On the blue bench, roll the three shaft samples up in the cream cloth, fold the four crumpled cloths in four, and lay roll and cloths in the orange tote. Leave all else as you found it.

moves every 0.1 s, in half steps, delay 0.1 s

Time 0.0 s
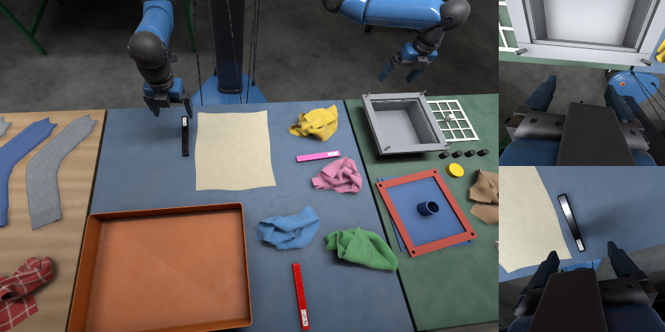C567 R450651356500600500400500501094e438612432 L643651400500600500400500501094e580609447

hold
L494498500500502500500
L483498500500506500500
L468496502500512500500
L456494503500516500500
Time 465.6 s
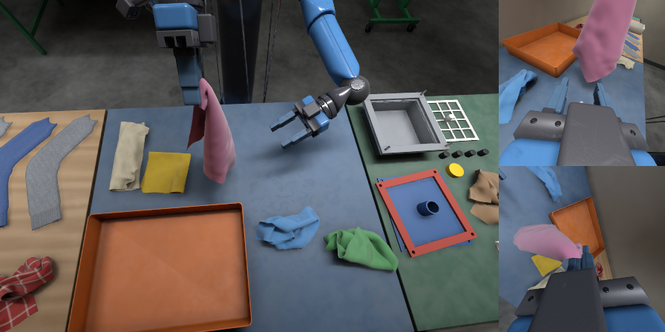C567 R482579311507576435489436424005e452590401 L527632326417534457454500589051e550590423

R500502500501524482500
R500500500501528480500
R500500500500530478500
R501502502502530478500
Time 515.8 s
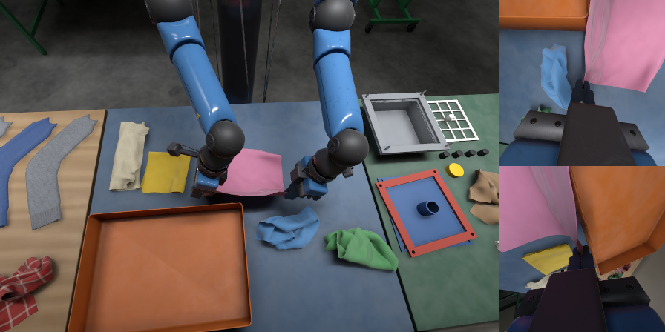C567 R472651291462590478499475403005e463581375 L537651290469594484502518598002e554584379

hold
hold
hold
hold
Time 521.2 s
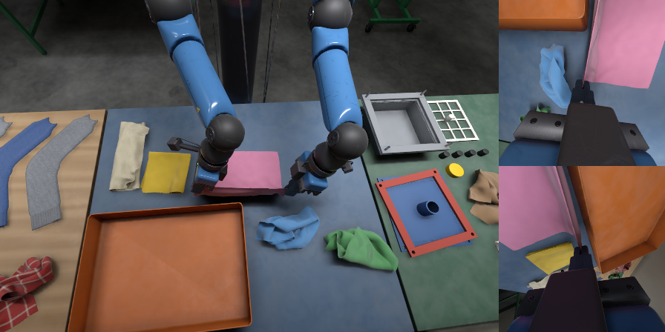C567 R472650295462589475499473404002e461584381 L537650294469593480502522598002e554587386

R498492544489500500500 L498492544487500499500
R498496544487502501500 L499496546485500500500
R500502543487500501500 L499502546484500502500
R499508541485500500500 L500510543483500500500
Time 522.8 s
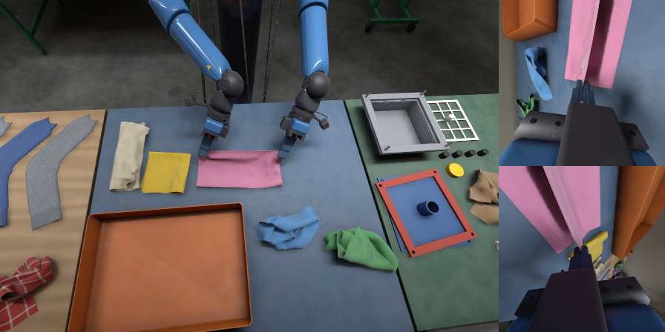C567 R472664327461574444499439421002e445591414 L536664327468572439501565576002e553588435

R501526519 L501526519489500500500
R501518513496500500500 L501518514494500500500
R499514509 L500514511496500500500
hold
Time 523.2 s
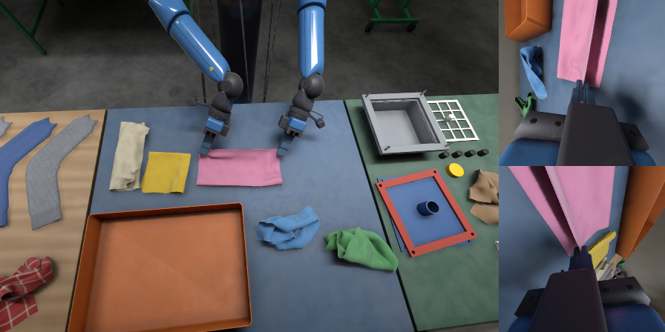C567 R472669331462571441499436423002e444591415 L536670331468568434501570571002e552588437

R501502502
hold
hold
R500502500 L500504504
R499504503500500500510 L500506506500500500510
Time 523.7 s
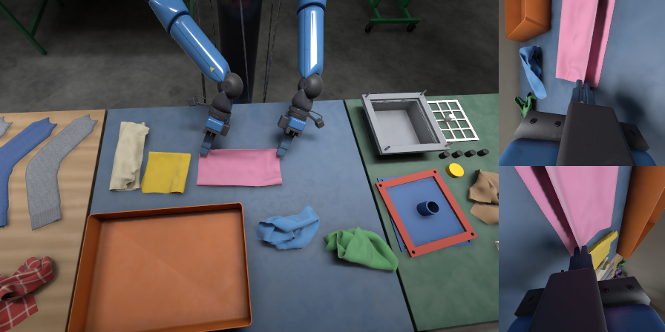C567 R472670331462571441499436423002e444591415 L536670331468568433501570571002e552588438

R500502500500500500509 L500504504500500500509
R499498498500500500516 L500498500498500501516
R500496496 L500494496
R500494496 L500494496500500500500
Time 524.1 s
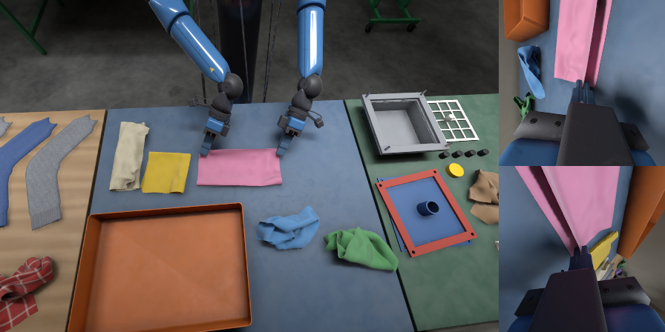C567 R472671331462571441499436423004e444591415 L536671332468567433501571571002e552588438

R505494502 L503494503
R509496512 L507496512
R512496519 L510496520
R513494523 L512494523
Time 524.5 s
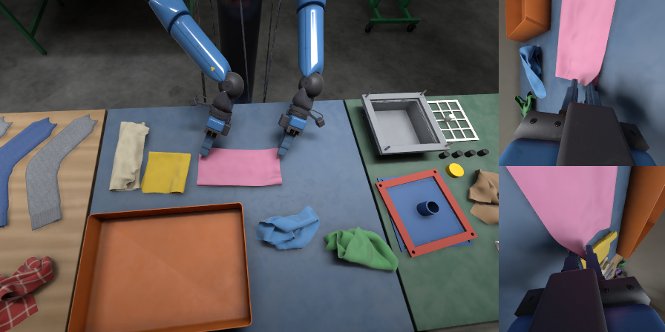C567 R473670332462571441498436423018e444591415 L537670333468567433501571571018e551587440

R516492524 L511490528
R516490524 L511490528
R510490515499502498500 L509492516
R506490504500506496505 L506494504503500501500
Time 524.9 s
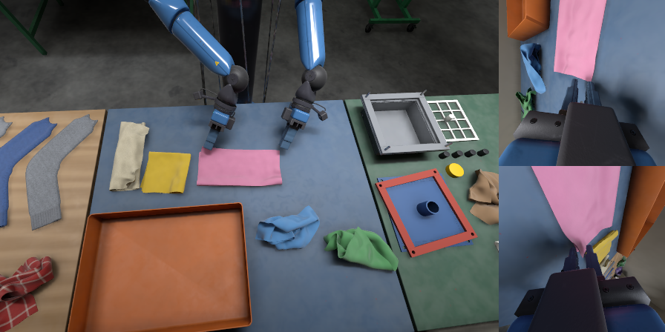C567 R476668337462571441498436424018e442591416 L540668339468567433501571571018e548585445

R506486500503512492500 L505490496506500500500
R507482497504518490510 L507486495508500499500
R509478496505524485500 L509482496511500500500
R514474497504528483504 L511480496511500500503
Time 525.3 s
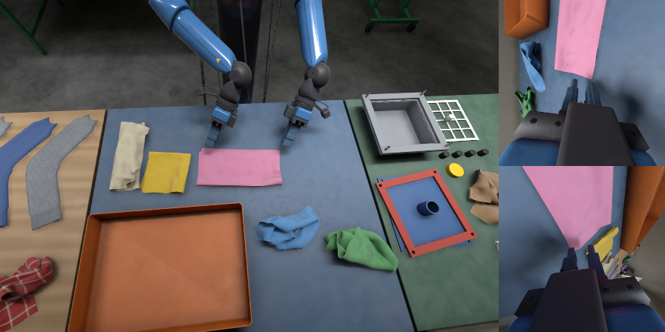C567 R477665337461574446489437423028e443591416 L541666338468570436501568573018e548585444

R515476494504530483500 L511478496513500499500
R516480491506530483505 L511478496513500501500
R517484489506530483500 L512480491513500501500
R519490488506530483505 L513482488513500499503
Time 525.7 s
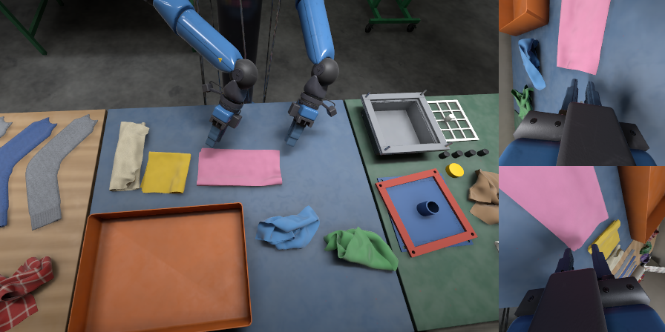C567 R481660336460582459461444427037e448591412 L544661337468576444501560580021e547586442

R521492487506530483500 L513482488513500499500
R520492486505530481505 L513480488513500501500
R520494486505530481500 L512480487513500501500
R521494487506530483504 L512482487513502501500
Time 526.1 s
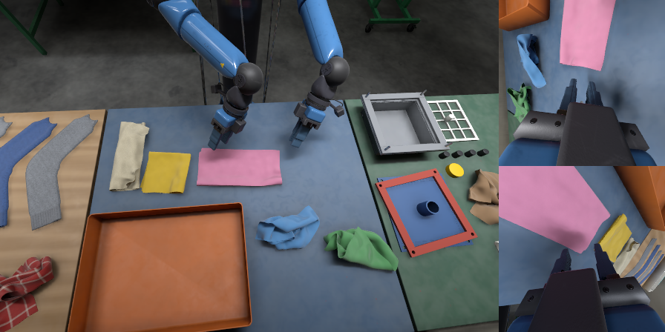C567 R485658333464588469440453435047e452591407 L546657335468581450501553585022e547587439

R522492485506530483500 L513482484513502499503
R522494485506530483505 L513482484513500501500
R522494485503530481500 L511482485513500501500
R524494484503530481505 L511482485513500501500
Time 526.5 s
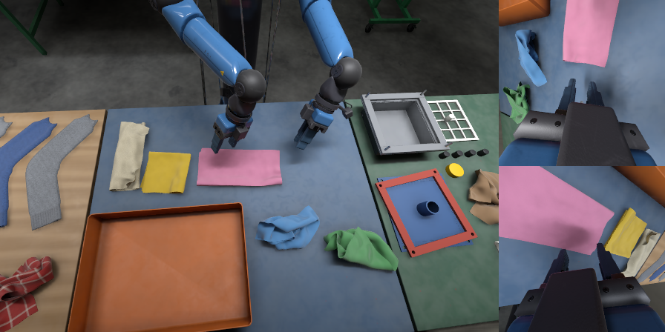C567 R490657330470594481421465449056e456589401 L549653332467585459501544590025e548589432

R522494485506530483500 L511482485513500501500
R524494484506528483504 L511480485513502501503
R524498484505528481500 L513482484513502499500
R525500481505530481504 L513482484513500499500
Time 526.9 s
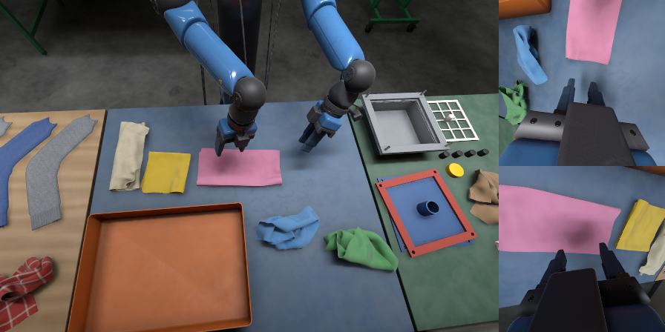C567 R495656327480597490408478468065e459588396 L551649329466588468501535594028e550590424

R523506482506530483500 L512482487512500502500
R525510481506528483500 L512482487512500502500
R521516483504526483500 L510484487511500500500
R517516484502520488503 L506486489509500501503
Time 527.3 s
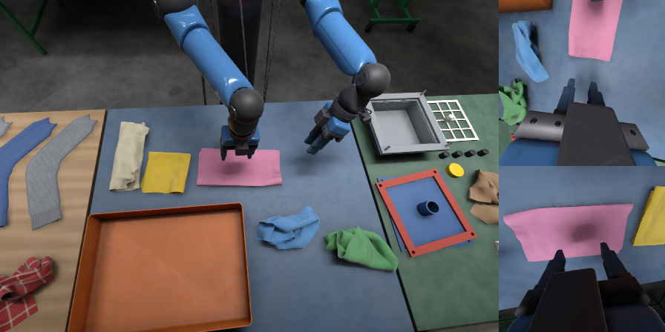C567 R500657322492600498401492489069e461586390 L554645325466591476501526596028e552591416

R513512488501514491500 L506490493507500501500
R508508493501508493500 L505494496504502500500
R504504499501504497500
L500498500500500500503
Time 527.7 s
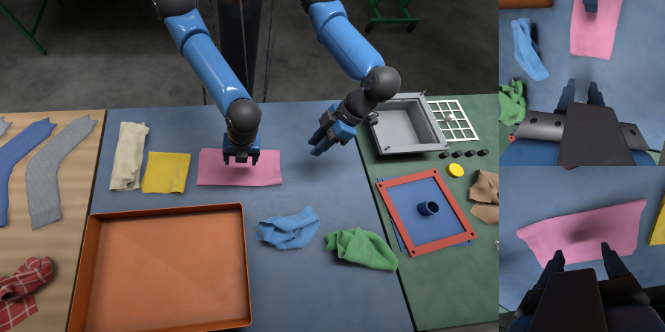C567 R503660320500600500400500501072e462585386 L556643323465592481502521598031e554591411

hold
hold
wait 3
R500504500
R500510500
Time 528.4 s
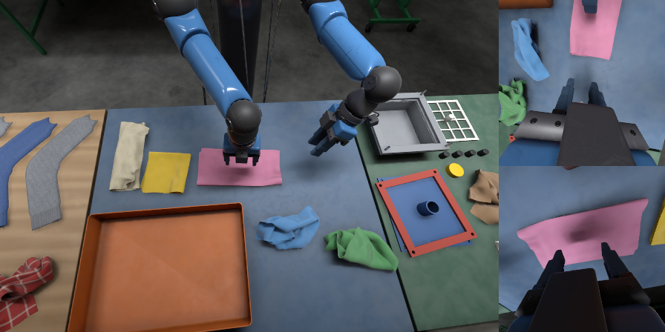C567 R503660320500600500400500501072e462585386 L556643323465592481502521598031e554591411

R499518503
R499528503
R501542502
R501552502
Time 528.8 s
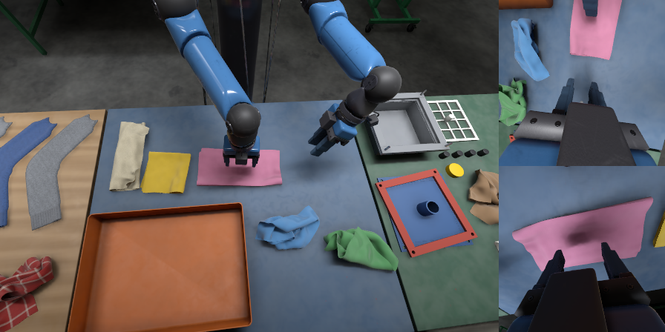C567 R503664320500600500400500501072e463585386 L556643323465592481502521598031e554591411

R500546504
R501532502
R500520500
R498512501
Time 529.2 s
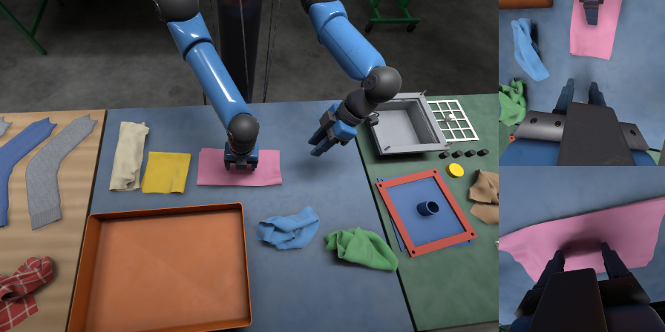C567 R503674320500600500400500501072e465583383 L556643323465592481502521598031e554591411

hold
hold
R500502500
hold
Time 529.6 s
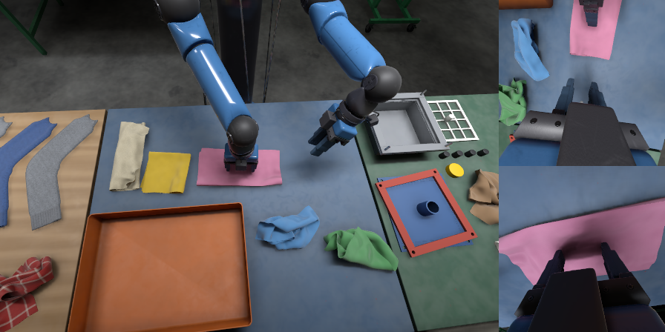C567 R503675320500600500400500501072e465583382 L556643323465592481502521598031e554591411

R500502500500500500491
hold
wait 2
R498502501500500500503
hold
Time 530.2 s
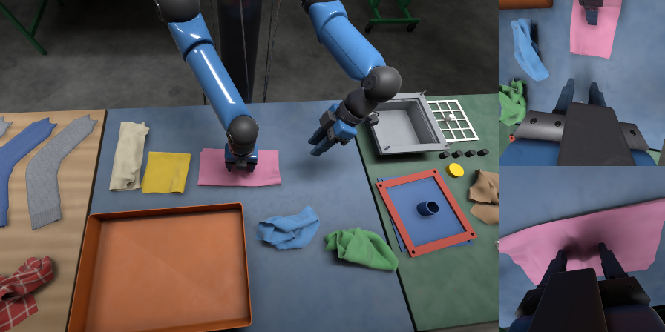C567 R503675320500600500400500501063e465583382 L556643323465592481502521598031e554591411

hold
R501502502500500500496
hold
hold
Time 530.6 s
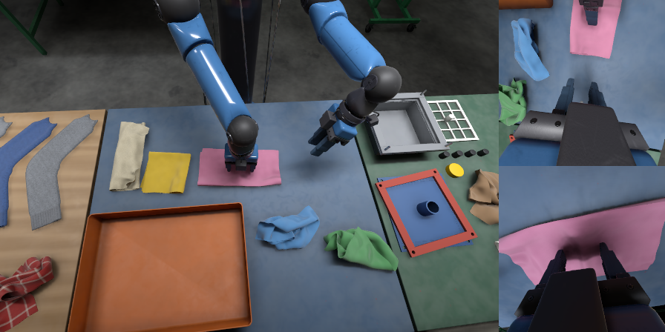C567 R503675320500600499400500501066e465583382 L556643323465592481502521598031e554591411

hold
R498502501
hold
hold
R499502503500500500493
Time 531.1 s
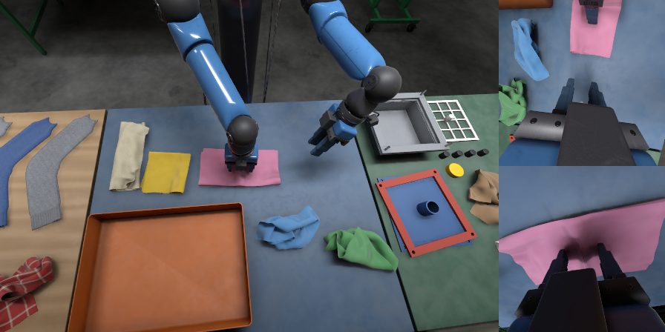C567 R503675320500600499400500501059e465583382 L556643323465592481502521598031e554591411

hold
hold
hold
R500502500500500500495
hold
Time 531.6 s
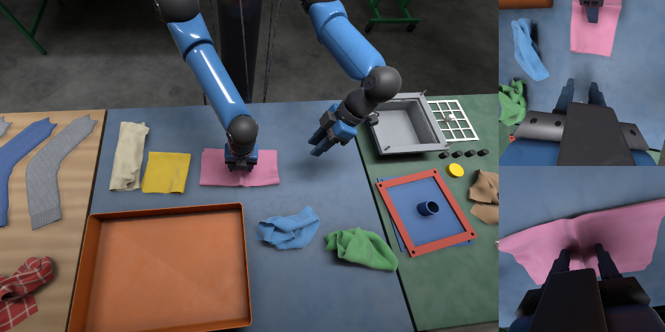C567 R503675320500600499400500501052e465583382 L556643323465592481502521598031e554591411

hold
R498502501502500499493
hold
hold
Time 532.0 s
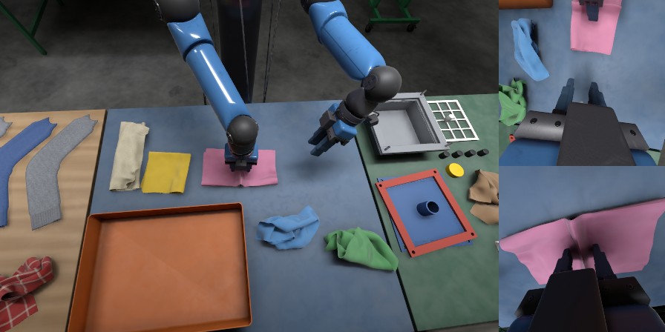C567 R503675320500600500400500501040e465583382 L556643323465592481502521598031e554591411

R501502502
R501502502500500500495
hold
R498502501500500500493
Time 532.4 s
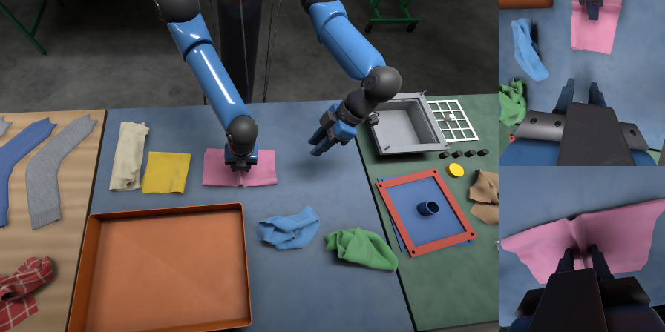C567 R503675320500600500400500501035e465583382 L556643323465592481502521598031e554591411

hold
hold
hold
R501502502501500502494
hold
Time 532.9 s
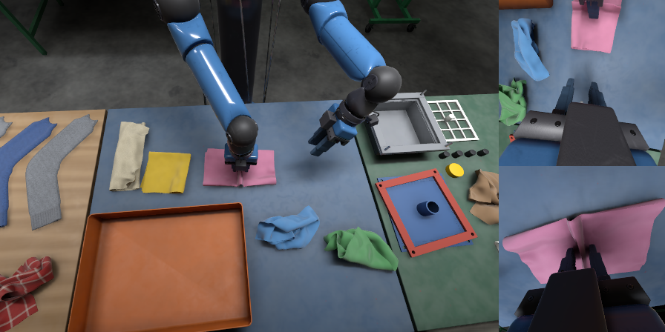C567 R503675320500600500400500501023e465583382 L556643323465592481502521598031e554591411

R500502500500500500500
hold
R498502501500500500494
hold
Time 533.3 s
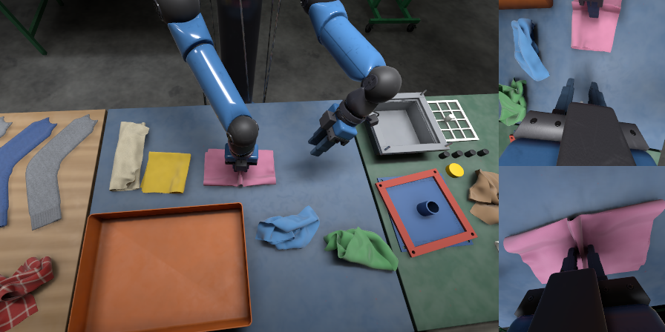C567 R503675320500600500400500501023e465583382 L556643323465592481502521598031e554591411

hold
hold
R501502502500500500494
hold
hold
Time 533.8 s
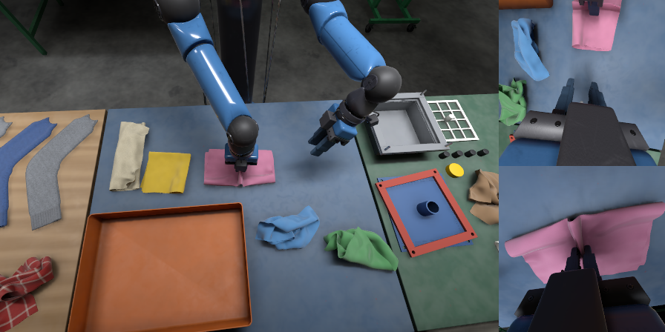C567 R503675320500600500400500501012e465583382 L556643323465592481502521598031e554591411

R498502501
R498502501500500500494
R499502503500500500494
hold
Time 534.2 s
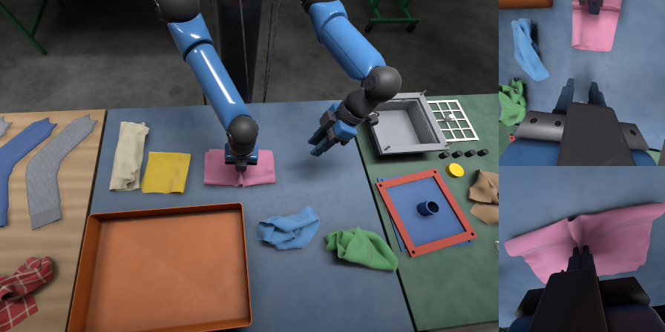C567 R503675320500600499400500501006e465583382 L556643323465592481502521598031e554591411

hold
hold
R501502502500500500490
hold
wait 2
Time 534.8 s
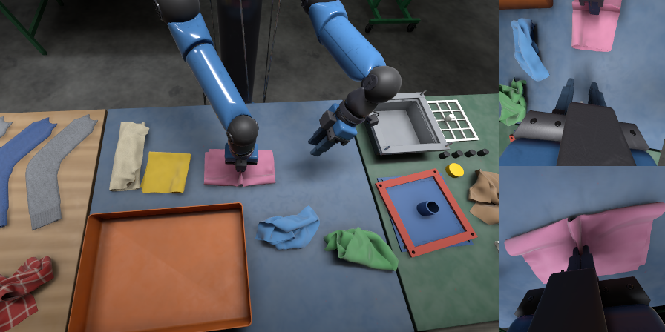C567 R503675320500600499400500501005e465583382 L556643323465592481502521598031e554591411

R498502501
hold
hold
hold
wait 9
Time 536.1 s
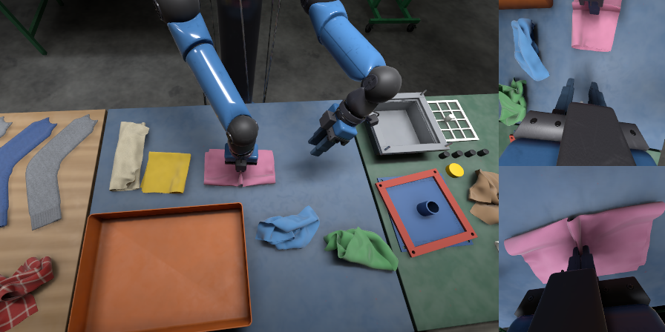C567 R503675320500600499400500501006e465583382 L556643323465592481502521598031e554591411

hold
hold
hold
hold
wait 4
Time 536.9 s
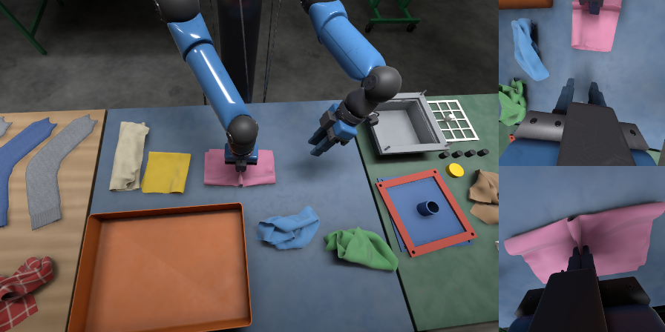C567 R503675320500600499400500501006e465583382 L556643323465592481502521598031e554591411

hold
hold
hold
hold
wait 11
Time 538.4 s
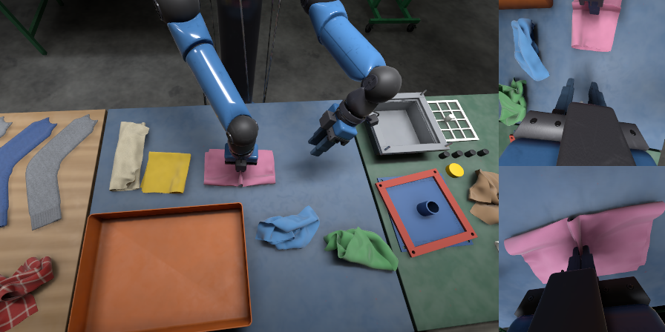C567 R503675320500600499400500501006e465583382 L556643323465592481502521598031e554591411

hold
hold
hold
hold
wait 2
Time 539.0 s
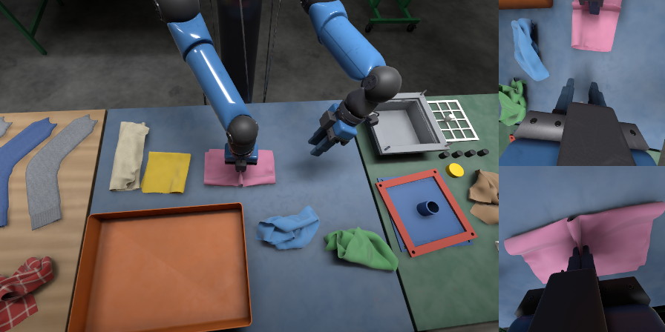C567 R503675320500600499400500501006e465583382 L556643323465592481502521598031e554591411

hold
hold
R501498502
R501492502
R500482500
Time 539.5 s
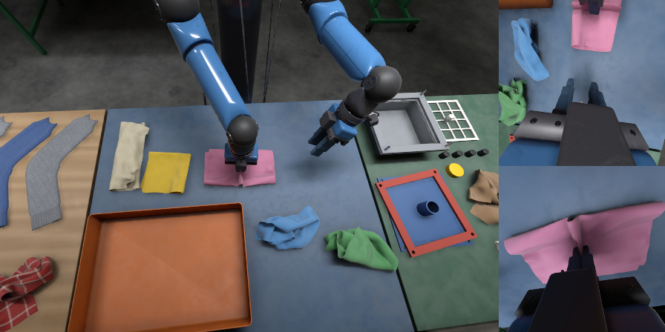C567 R503675320500600499400500501006e465583382 L556643323465592481502521598031e554591411

R500472500
R498464501
R498456501
R499448503
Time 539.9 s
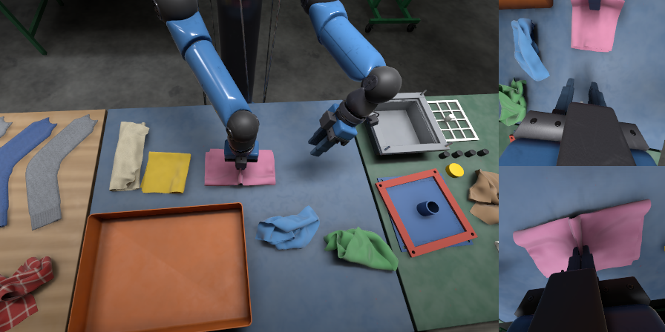C567 R503668320500600499400500501006e463585386 L556643323465592481502521598031e554591411

R499440503
R496438506
R494440511
R489442515
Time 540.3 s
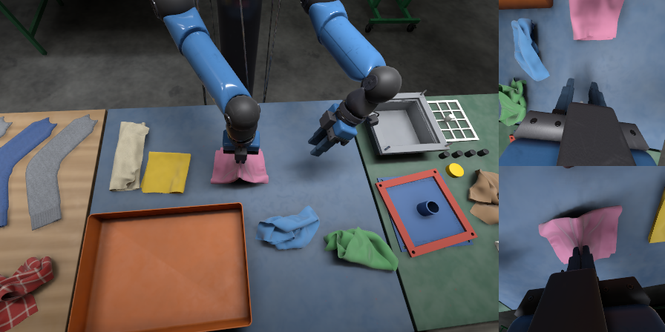C567 R503657321500600499400500501006e461586389 L556643323465592481502521598031e554591411

R484446519
R474456526
R464468534
R457480537
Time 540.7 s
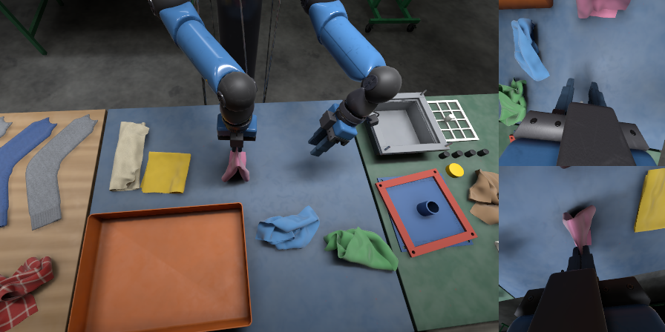C567 R499645325500600499400500501006e457588394 L556643323465592481502521598031e554591411

R453490538
R452494541503498501500
R454494540
R454494540 L500500500
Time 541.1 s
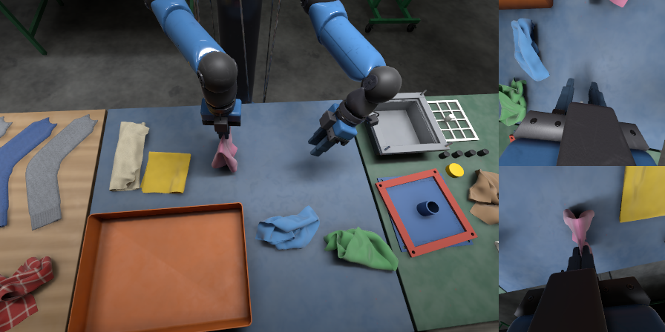C567 R489642334500600500400500501006e451590404 L556643323465592481502521598031e554591411

R454494540
R451494539
R450496537501498502500
R447498534499498503500
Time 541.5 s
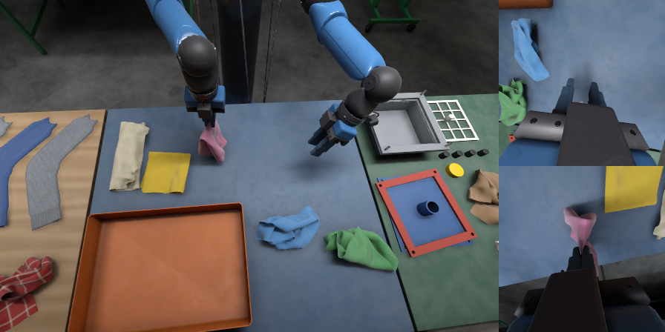C567 R479641343500600500400500501006e445591415 L556643323465592481502521598031e554591411

R445498529
R442500523500498504500
R440500517500498506500
R439500516
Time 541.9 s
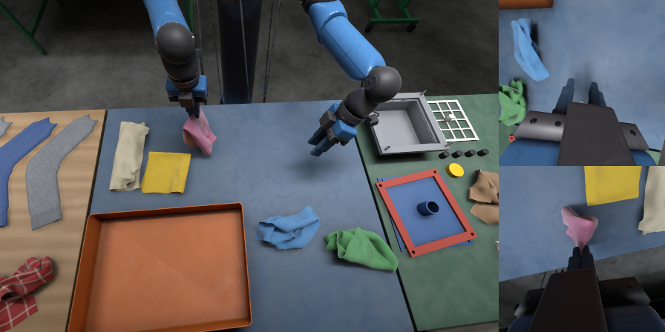C567 R467640349499600500400499499006e442590424 L556643323465592481502521598031e554591411

R439502516500500504500
R439502516500500506500
R439502516500498506500
R437504515501498508500
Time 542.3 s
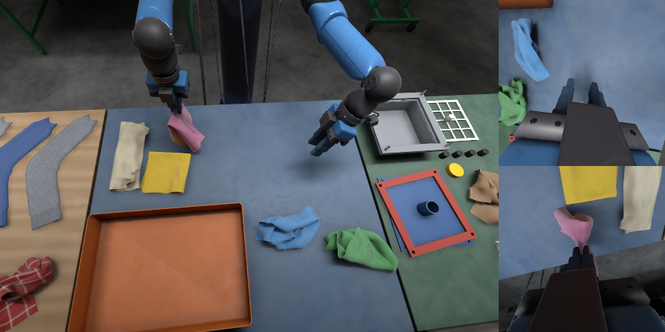C567 R453641352496600500400496499006e442589431 L556643323465592481502521598031e554591411

R437504510499500509500
R445506507499500509500
R452508504499500509500
R460508503500500506500
